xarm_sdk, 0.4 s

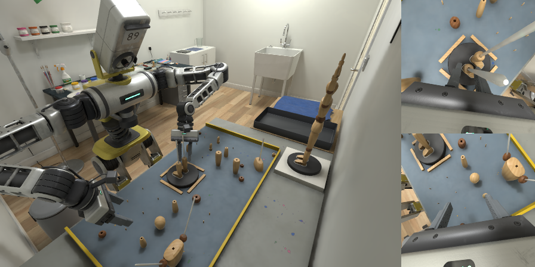R 388 -302 140, 17 48 -86, 94 -34 0, 77. L 355 20 99, 24 -41 -88, -87 -50 0, 29. Base. Camera 785 -452 643, -49 67 -55, 81 58 -2
right.set_servo_cartesian([388.2, -301.5, 139.7, -179.7, -30.4, 70.0])
right.set_gripper_position(596)
left.set_servo_cartesian([355.2, 20.5, 99.0, -179.8, -28.2, -60.0])
left.set_gripper_position(226)
base.move(0.0, 0.0, 0.0)

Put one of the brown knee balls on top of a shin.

right.set_servo_cartesian([423.4, -224.9, 122.9, -179.9, -32.5, 71.2])
right.set_gripper_position(251)
left.set_servo_cartesian([353.4, 68.1, 139.1, -179.7, -28.3, -62.2])
base.move(-0.1, 0.0, 0.0)
